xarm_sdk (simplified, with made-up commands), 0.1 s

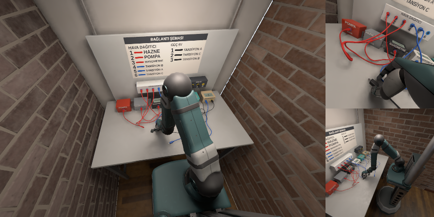R 462 163 26, 2 30 -95, 100 -7 0, 12, tips 15 28 124, 16 65 125, 7 43 74. Base. Head -7 50. Camera 17 164 811, 64 -8 -77, -12 -99 0
arm.set_servo_cartesian([461.9, 163.2, 26.1, -179.9, -17.8, 86.1])
arm.set_gripper_position(103)
arm.move_thumb(15.4, 27.7, 123.9)
arm.move_index(15.6, 65.3, 125.0)
arm.move_middle(6.7, 43.5, 73.7)
base.move(0.0, 0.0, 0.0)
head.move(-6.8, 50.1)

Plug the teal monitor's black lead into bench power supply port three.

arm.set_servo_cartesian([462.4, 166.3, 17.0, -180.3, -17.8, 86.8])
arm.set_gripper_position(107)
arm.move_thumb(15.4, 26.8, 123.9)
arm.move_index(15.4, 65.5, 125.0)
arm.move_middle(6.7, 43.4, 73.7)
